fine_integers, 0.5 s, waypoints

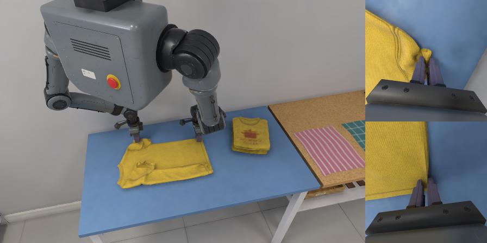R 389 -85 815, 0 0 -100, 77 64 0, 12. L 222 221 824, 0 0 -100, 82 57 0, 12. Base. Camera -519 -528 1895, 63 37 -68, 48 -88 -4
38852,-8512,81539,13338,28388,-13,1234,22234,22090,82440,14511,27832,-16,1245,0,0,0

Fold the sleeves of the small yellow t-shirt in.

38314,-9010,81149,13337,28391,-19,221,22249,22089,82275,14514,27835,-19,196,-27,-8,-2
